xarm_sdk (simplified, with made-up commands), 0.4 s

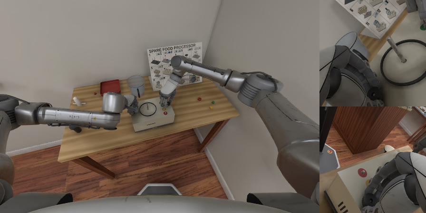R 601 -48 120, -1 0 -100, -69 72 0, 17, tips 16 33 134, 25 66 134, 6 66 133, -11 44 66. L 545 151 119, 1 1 -100, -99 15 -1, 18, tips 16 -33 133, 25 -66 134, 7 -67 134, -11 -44 67. Base. Head 0 52. Camera 133 1 686, 62 0 -79, 0 -100 0
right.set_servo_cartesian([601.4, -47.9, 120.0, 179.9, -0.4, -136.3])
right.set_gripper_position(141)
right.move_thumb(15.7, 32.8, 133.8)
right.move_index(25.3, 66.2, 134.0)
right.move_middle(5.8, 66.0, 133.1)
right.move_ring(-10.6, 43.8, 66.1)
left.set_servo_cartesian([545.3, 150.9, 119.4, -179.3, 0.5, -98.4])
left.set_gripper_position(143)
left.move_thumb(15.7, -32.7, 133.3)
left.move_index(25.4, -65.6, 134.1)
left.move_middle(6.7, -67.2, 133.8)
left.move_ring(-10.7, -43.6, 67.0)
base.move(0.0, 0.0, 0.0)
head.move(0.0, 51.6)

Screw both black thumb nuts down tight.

right.set_servo_cartesian([599.7, -47.0, 120.1, 179.6, 0.0, -183.2])
right.set_gripper_position(19)
right.move_thumb(16.7, 48.9, 128.8)
right.move_index(24.5, 62.4, 133.0)
right.move_middle(6.7, 63.0, 132.1)
right.move_ring(-10.6, 45.0, 61.3)
left.set_servo_cartesian([543.9, 151.4, 120.7, -179.1, -0.1, -145.3])
left.set_gripper_position(23)
left.move_thumb(16.7, -48.8, 128.5)
left.move_index(24.3, -60.6, 132.6)
left.move_middle(6.6, -61.3, 132.0)
left.move_ring(-10.6, -44.6, 62.9)
